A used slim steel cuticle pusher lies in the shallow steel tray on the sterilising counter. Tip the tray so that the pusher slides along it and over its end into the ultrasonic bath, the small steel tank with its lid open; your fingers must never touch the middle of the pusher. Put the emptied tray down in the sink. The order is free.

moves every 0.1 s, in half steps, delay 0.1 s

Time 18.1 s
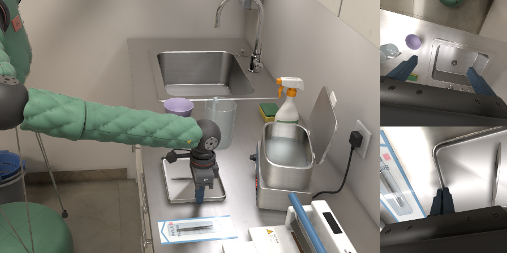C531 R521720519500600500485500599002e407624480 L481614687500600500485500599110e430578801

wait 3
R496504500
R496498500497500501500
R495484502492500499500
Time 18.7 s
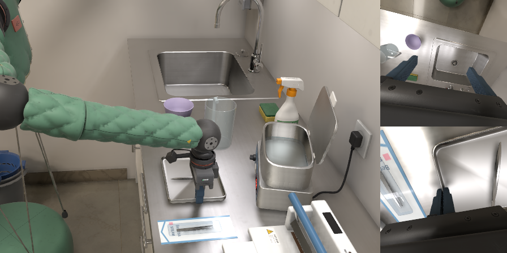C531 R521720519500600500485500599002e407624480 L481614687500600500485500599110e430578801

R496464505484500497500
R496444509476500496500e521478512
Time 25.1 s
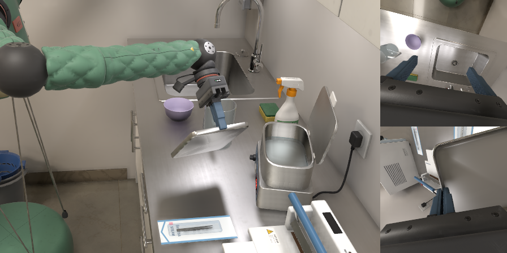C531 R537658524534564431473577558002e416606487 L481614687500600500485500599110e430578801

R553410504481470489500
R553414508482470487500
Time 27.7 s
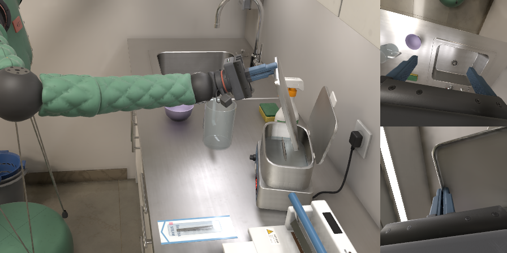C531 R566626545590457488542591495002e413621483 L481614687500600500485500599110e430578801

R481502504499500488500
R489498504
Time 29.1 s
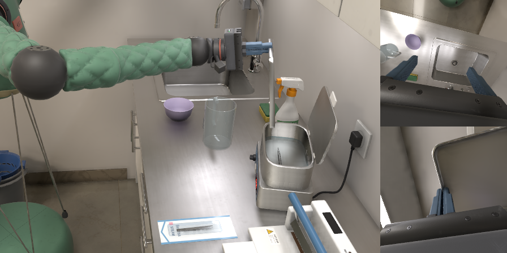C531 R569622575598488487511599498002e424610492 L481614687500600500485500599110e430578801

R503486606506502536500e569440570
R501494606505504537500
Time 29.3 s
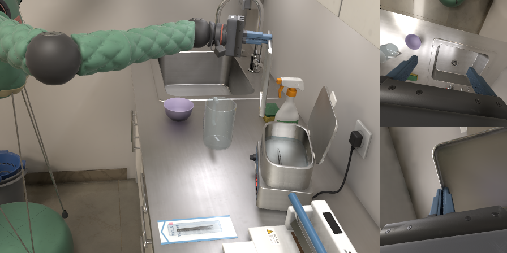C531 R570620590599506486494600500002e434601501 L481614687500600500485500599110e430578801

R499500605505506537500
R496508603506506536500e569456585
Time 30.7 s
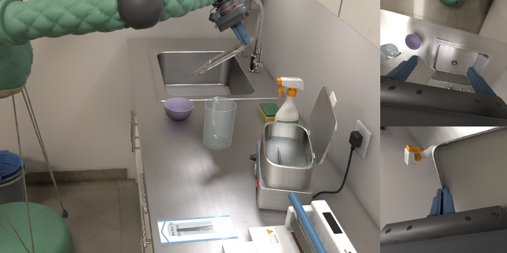C531 R562657661551581472429558539002e475595565 L481614687500600500485500599110e430577801

R474576578513522519500e536560591
R471578575512524516500e531560588
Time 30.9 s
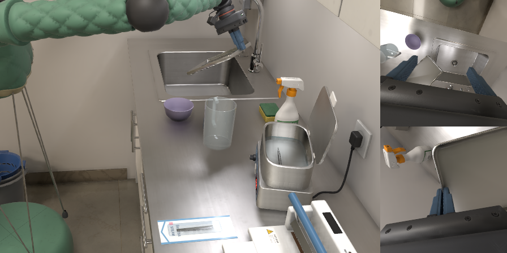C531 R560666670543586472429551548002e478600573 L481614687500600500485500599110e430577801

R468580571511524516500
R468580567511522514500
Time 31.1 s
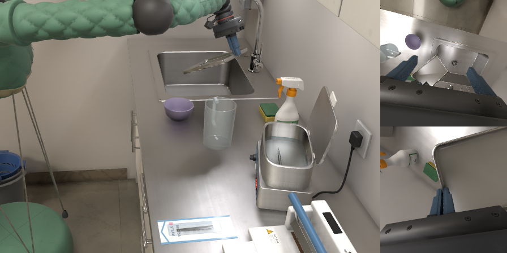C531 R557675678535589472431545556002e481605581 L481615687500600500485500599110e430577801

R466582566512522512500
R467586560511522509500e516568573
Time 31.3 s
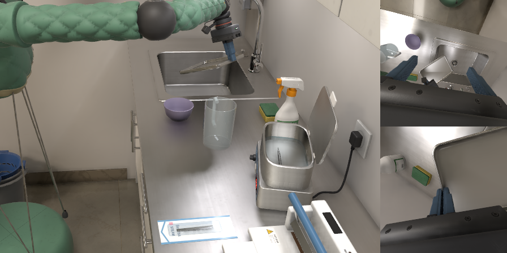C531 R555682684530591473433541562002e482609584 L481614687500600500485500599110e430577801

R467586555509522509500
R463588554508520508500
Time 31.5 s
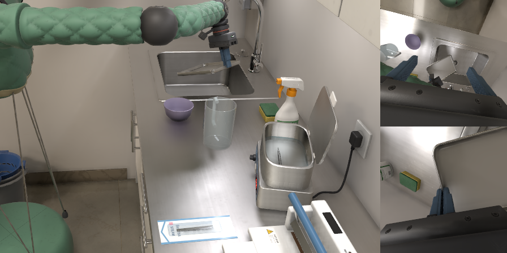C531 R550695692523594473439535571002e484618593 L481614687500600500485500599110e430578801

R465590550508518506500
R468594547506516505500e501574557
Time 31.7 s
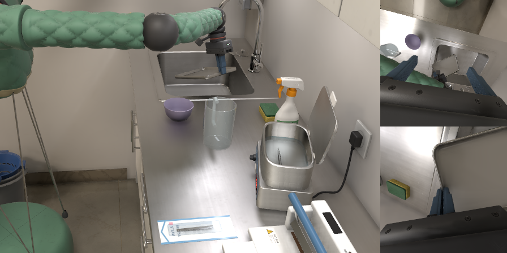C531 R547705698519595474443532576002e484625598 L481614687500600500485500599110e430577801

R472596544506514505500e498570558
R477594542505508502500e497570562
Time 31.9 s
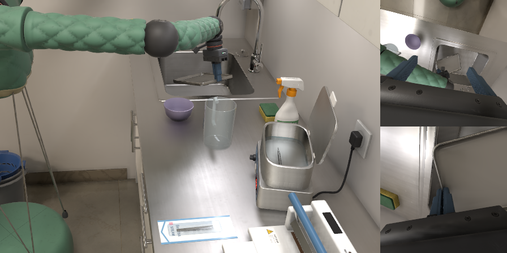C531 R545713702517595475446530579002e484629601 L481614687500600500485500599110e430577801

R482592540504504502500e493572560
R491586540e489570563
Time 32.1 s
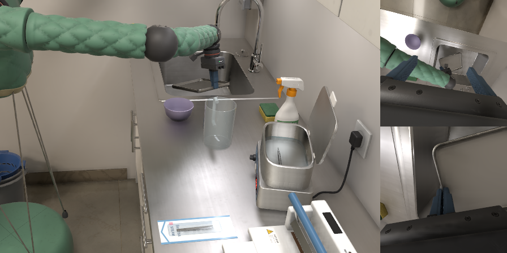C531 R542727708515596476449529581002e484638609 L481614687500600500485500599110e430577801

R500578535502496501500e488566562
R507566534502492501500e485556559
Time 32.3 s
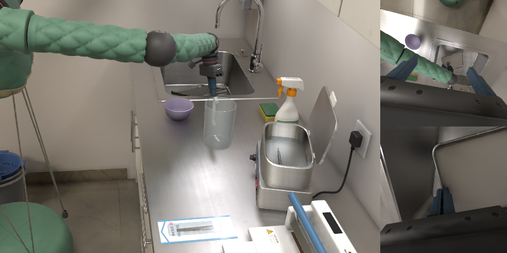C531 R542736712515596476448528580002e483644615 L481614687500600500485500599110e430577800

R510560526503490499500e486552557
R511554520505490502500e485554548
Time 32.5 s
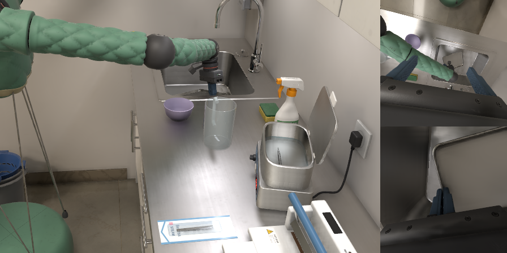C531 R543741714515596476446528579002e482646617 L481614687500600500485500599110e430577800

R511548514510492507500e485552533
R509544504516496509500e488554517
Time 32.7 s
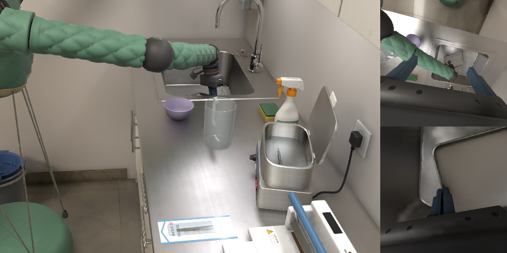C531 R545749717514597480442524578003e481653621 L481614687500600500485500599110e430577800

R506544496517498512500e486556507
R504540491517500512500e487552505
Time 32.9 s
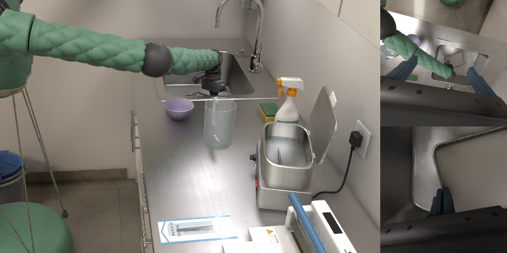C531 R546754717509599487440516579003e480657620 L481614687500600500485500599110e430577800

R501536492517500510500e489546504
R500530496514500508500
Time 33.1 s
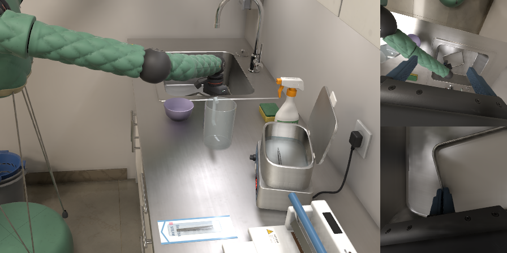C531 R546758716506599492440510579002e480659619 L481614687500600500485500599110e430577800

R501522498510500507500
R499514497507500503500
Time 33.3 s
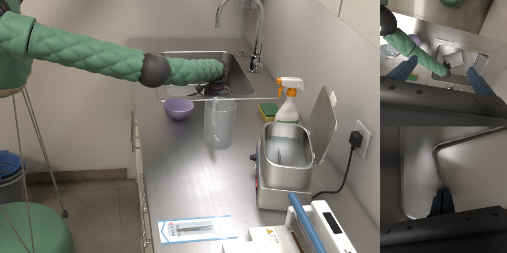C531 R547761716502600497440504580002e479663617 L481614687500600500485500599110e430577801

R499506497504500502500
R499502497
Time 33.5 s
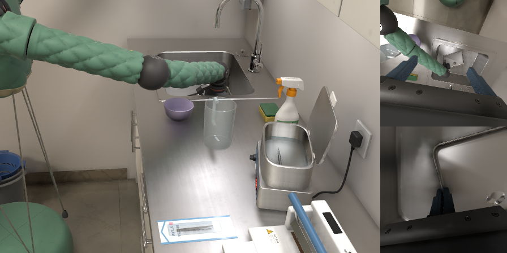C531 R547762716501600499440501580003e478665617 L481614687500600500485500599110e430577801

hold
hold
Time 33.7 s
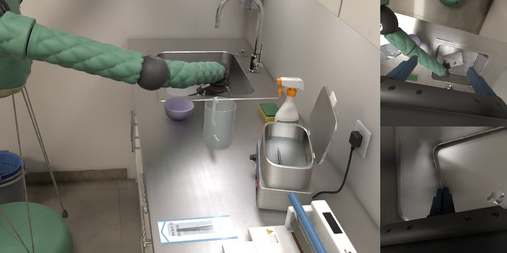C531 R547762716500600499440501580003e478665617 L481614687500600500485500599110e430577800

R497502497500500500515
hold
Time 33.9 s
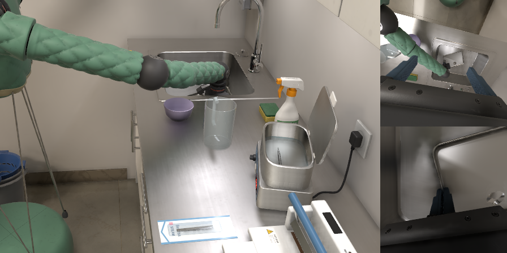C531 R547762716500600500440500580003e478665617 L481614687500600500485500599110e430577800

hold
R497502497
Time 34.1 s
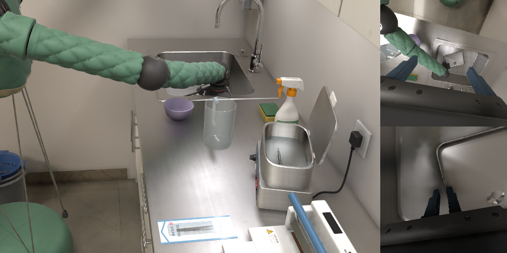C531 R547762716500600500440500580018e478665617 L481614687500600500485500599110e430577800

R497498497
R497490497
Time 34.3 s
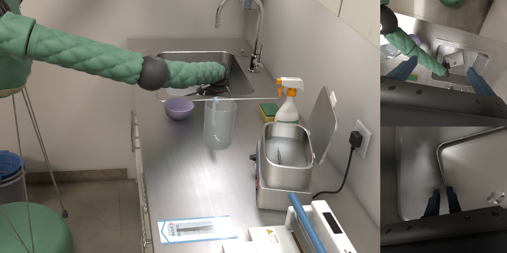C531 R547762716500600500440500580018e478665617 L481614687500600500485500599110e430577800

R497472497
R497448497500500500503
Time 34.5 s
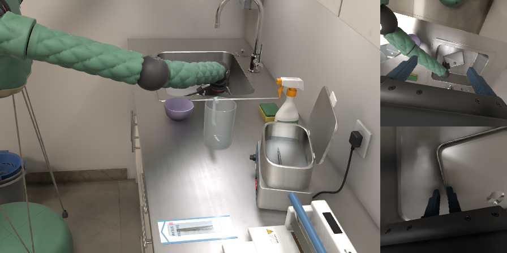C531 R547762716500600499440500580018e478665617 L481615687500600500485500599110e430577801

R495426496500500500510e508470501
R488412497e511460496
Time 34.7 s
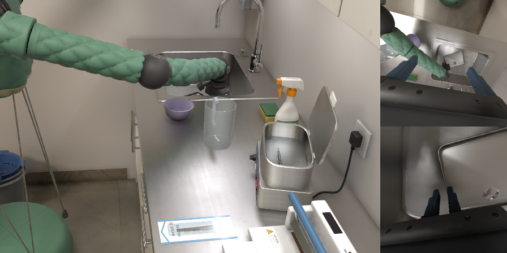C531 R546753716500600500440500580018e480660613 L481614687500600500485500599110e430577800

R486402498500500500522e510462493
R483400495e508462488
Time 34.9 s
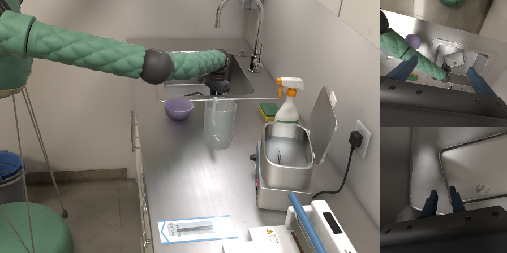C531 R545746716500600500440500580037e481657612 L481614687500600500485500599110e430577800

R476394496500500500515e508458486
R470400493e507456484
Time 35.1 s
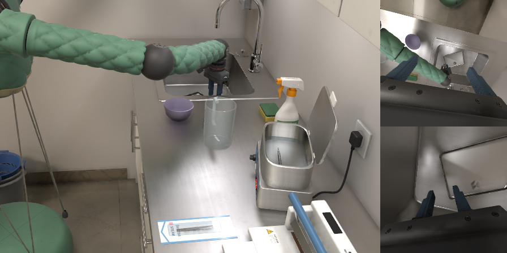C531 R543734716500600500440501580050e482651608 L481614687500600500485500599110e430577801

R464402493500500500516e506456481
R458404492
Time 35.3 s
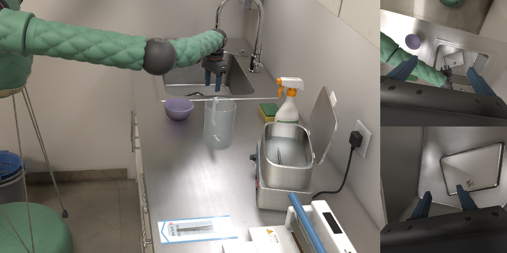C531 R539722715501600500440501580072e484642603 L481614687500600500485500599110e430578801

R454408490499500502512
R458420492
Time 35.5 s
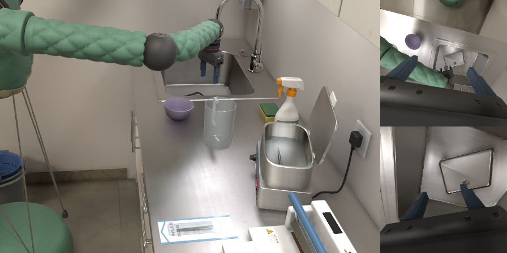C531 R534712714501600499440501580084e484638599 L481614687500600500485500599110e430578801

R468436492500500500504
R478458495e501486503
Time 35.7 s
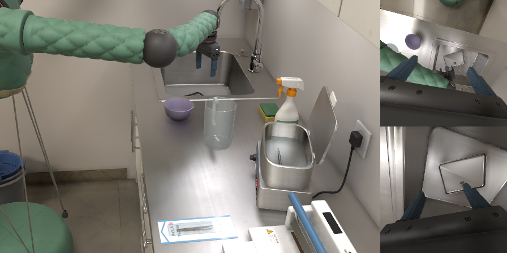C531 R531705714501600499440501580088e484634596 L481614687500600500485500599110e430578801

R488474497e501492512
hold
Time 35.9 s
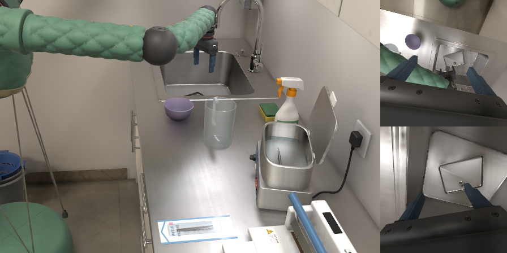C531 R530701714501600499440501580088e484632596 L481614687500600500485500599110e430577801

hold
hold
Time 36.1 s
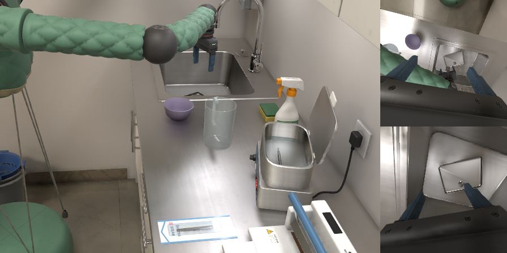C531 R529702714501600499440501580088e484632596 L481614687500600500485500599110e430577801

L497496497
hold
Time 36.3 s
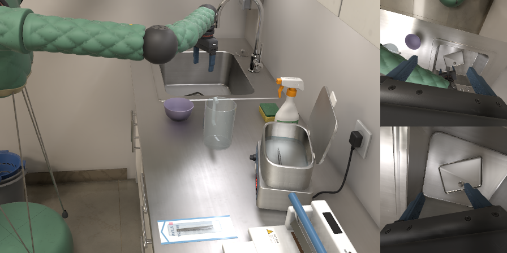C531 R529702714501600499440501580088e484632596 L481614687500600500485500599110e430577801

R497496497
R498496495
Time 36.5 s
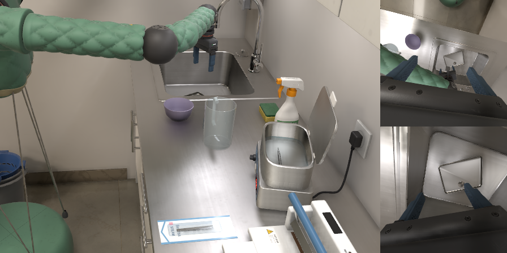C531 R529702714501600499440501580088e484632596 L481614687500600500485500599110e430577801

R498498495
R498498495
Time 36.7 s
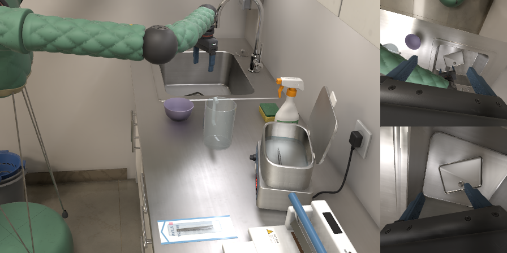C531 R529702713501600499440501580088e484632595 L481614687500600500485500599110e430577801

hold
hold
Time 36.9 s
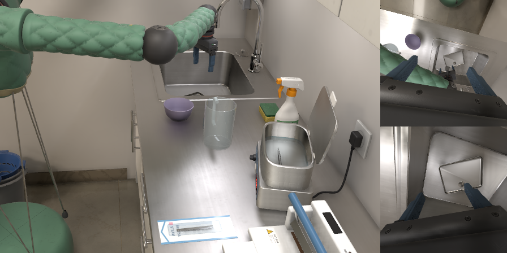C531 R529702713501600499440501580088e484632595 L481614687500600500485500599110e430577801

hold
hold
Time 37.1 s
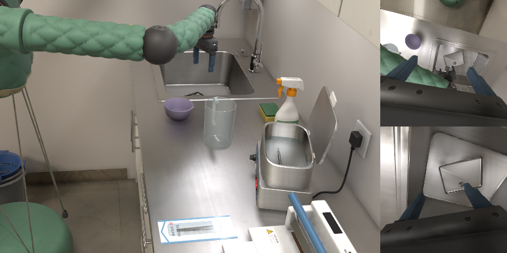C531 R529702713501600499440501580088e484632595 L481614687500600500485500599110e430577801

hold
hold
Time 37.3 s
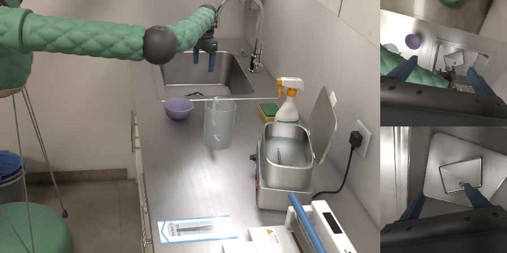C531 R529702713501600499440501580088e484632595 L481614687500600500485500599110e430577801

hold
hold
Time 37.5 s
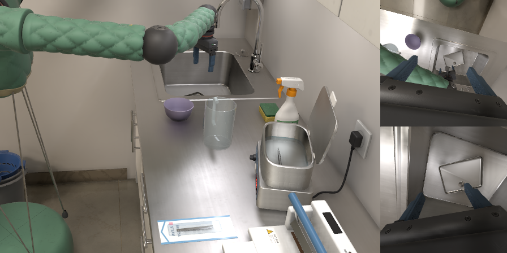C531 R529702713501600499440501580088e484632595 L481614687500600500485500599110e430577801

hold
hold
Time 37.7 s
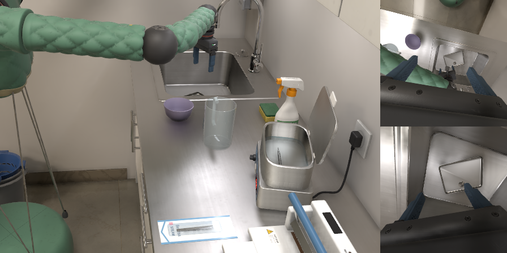C531 R529702713501600499440501580088e484632595 L481614687500600500485500599110e430577801

hold
hold
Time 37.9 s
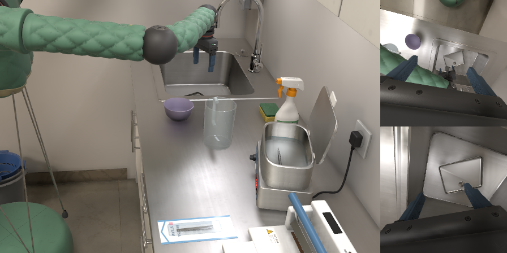C531 R529702713501600499440501580088e484632595 L481614687500600500485500599110e430577801

hold
hold
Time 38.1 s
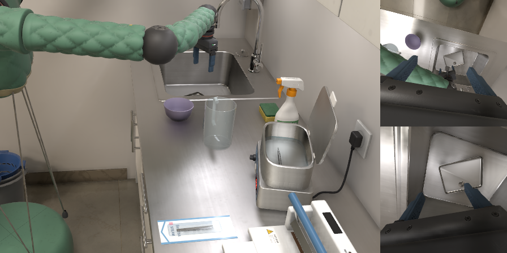C531 R529702713501600499440501580088e484632595 L481614687500600500485500599110e430577801

done
